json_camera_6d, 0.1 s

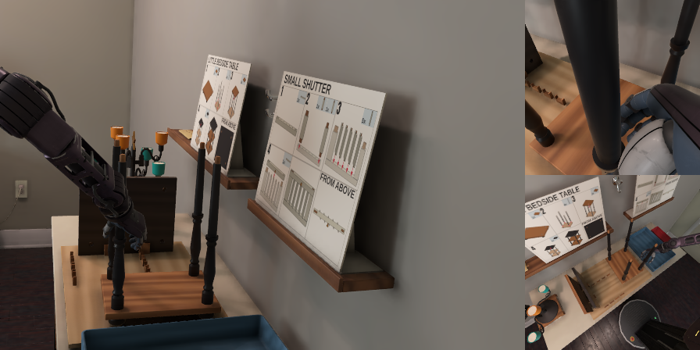R -329 140 1339, -53 60 60, 81 15 56, 50, tips 12 9 104, 17 72 105, 4 70 105, -11 70 102, -23 72 92. Base. Camera 707, 9 -97 -23
{"arm": {"position": [-0.329, 0.140, 1.339], "rotation": [-0.248, -0.783, 0.570, 0.811, 0.155, 0.565], "gripper": 0.050, "thumb": [0.012, 0.009, 0.104], "index": [0.017, 0.072, 0.105], "middle": [0.004, 0.070, 0.105], "ring": [-0.011, 0.070, 0.102], "little": [-0.023, 0.072, 0.092]}, "base": [0.000, 0.000, 0.000]}

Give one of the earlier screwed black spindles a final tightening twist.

{"arm": {"position": [-0.329, 0.140, 1.339], "rotation": [-0.248, -0.784, 0.570, 0.810, 0.154, 0.565], "gripper": 0.048, "thumb": [0.012, 0.009, 0.104], "index": [0.017, 0.070, 0.105], "middle": [0.004, 0.070, 0.105], "ring": [-0.011, 0.071, 0.102], "little": [-0.023, 0.072, 0.092]}, "base": [0.000, 0.000, 0.000]}
